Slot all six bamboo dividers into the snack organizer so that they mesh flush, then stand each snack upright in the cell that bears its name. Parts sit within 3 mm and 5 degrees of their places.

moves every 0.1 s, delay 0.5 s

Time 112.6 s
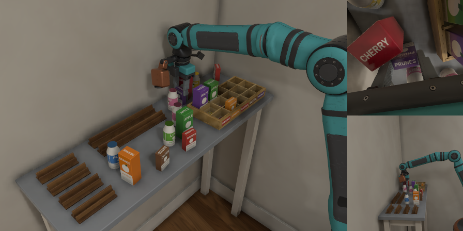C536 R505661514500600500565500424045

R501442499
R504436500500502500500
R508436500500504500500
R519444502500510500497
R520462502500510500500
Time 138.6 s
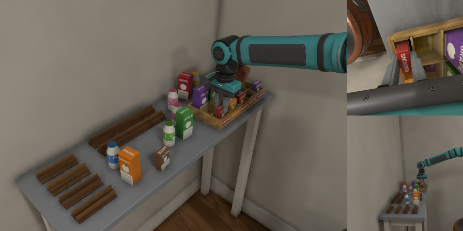C536 R541659479500600500427500568021

hold
R501499500
hold
hold
R501499499
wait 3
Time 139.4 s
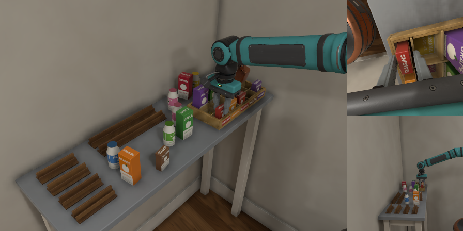C536 R541659479500600500427500568032

R498485498
R494471495500499500500
R483460488500497500500
R471462480500496500518
R458472474500494500500
R451483469500493500500
R448491467500493500500
R447494466500493501500
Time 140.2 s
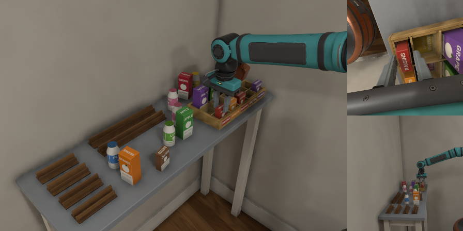C536 R540653478500600500426500568032

R448496466499493501500
R449497467499493501500
R451500468499493501500
R454504470500494501500
R467510478500496501500
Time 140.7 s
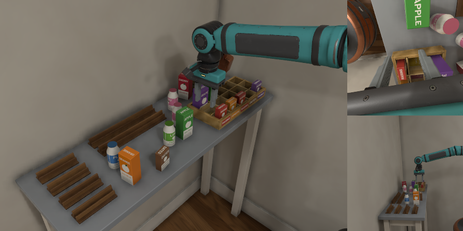C536 R520644466501600501420500560050

R480512486
R493510494499499500500
hold
hold
hold
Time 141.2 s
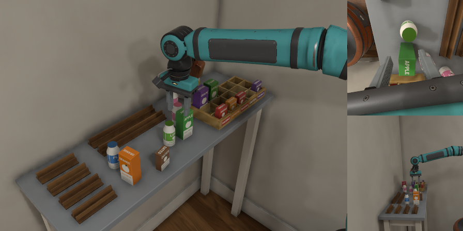C536 R498644452500600501414500552050

hold
hold
hold
R502498500
hold
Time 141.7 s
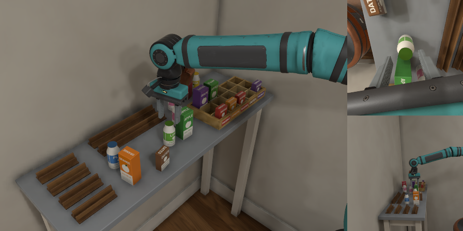C536 R494648449500600500414500551050

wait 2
R501515500
R501530501
R501536501
R501529500500500501497
R501517499
R501508499
R501502500501500500497
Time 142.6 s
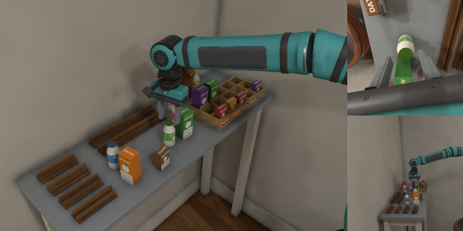C536 R494652450500600500414500551050

hold
R501499500500500500497
hold
R501499499500500500497
hold
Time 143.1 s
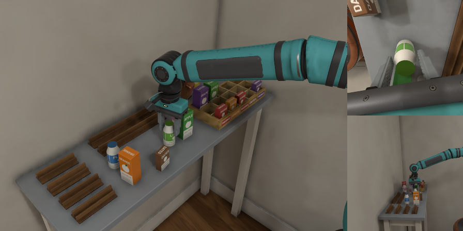C536 R494661450500600500414500551044

R502499499500500500497
hold
R502499500500500500497
hold
hold
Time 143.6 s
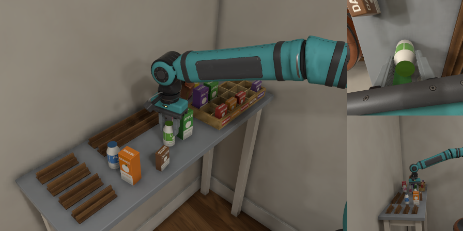C536 R494661450500600500414500551039

R501485500
R501469500
R501449499
R502438500
R505433503500498500500
R511435509500496500500
R522445521500492500500
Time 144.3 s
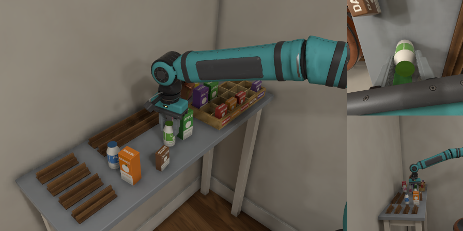C536 R494659450500600500414500551039

R534459532500488500500
R543477542500484500500
R547490546500482500500
R548498548500482500500
R549501548500482500500
